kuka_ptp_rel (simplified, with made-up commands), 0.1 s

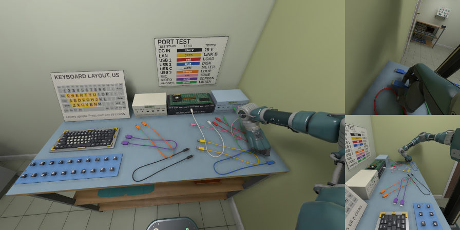R joints 97 61 -129 83 -86 103 29, 393 -482 19, -5 -40 -92, -100 5 3, 4, tips 18 33 107, 18 59 109, 6 44 63, -10 41 56, -22 42 51. Torso joints 664. Base. Head -4 45. Camera 135 -11 568, 70 -5 -71, -7 -100 0

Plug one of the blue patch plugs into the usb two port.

PTP_REL {A1 1.77, A2 0.05, A3 0.60, A4 3.10, A5 -1.17, A6 0.98, A7 0.25}
GRIP(0.0)
SET_thumb({thumb_x -1.0, thumb_y -4.0, thumb_z 3.0})
SET_index({index_x -1.0, index_y 3.0, index_z 3.0})
SET_middle({middle_x 0.0, middle_y 1.0, middle_z -0.9})
